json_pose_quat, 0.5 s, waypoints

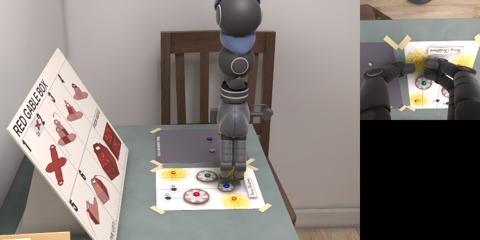R 538 -472 812, 0 0 -100, 71 71 0, 17, tips 0 -21 159, 15 18 160, -15 19 160. Base. Camera 1353 211 1426, -63 -66 -42, -73 69 1
{"arm": {"position": [0.538, -0.472, 0.812], "rotation": [0.002, -0.384, -0.923, -0.001], "gripper": 0.017, "thumb": [0.000, -0.021, 0.159], "index": [0.015, 0.018, 0.160], "middle": [-0.015, 0.019, 0.160]}, "base": [0.000, 0.000, 0.000]}

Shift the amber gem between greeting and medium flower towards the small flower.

{"arm": {"position": [0.543, -0.461, 0.804], "rotation": [0.003, -0.384, -0.923, 0.000], "gripper": 0.016, "middle": [-0.015, 0.018, 0.160]}}
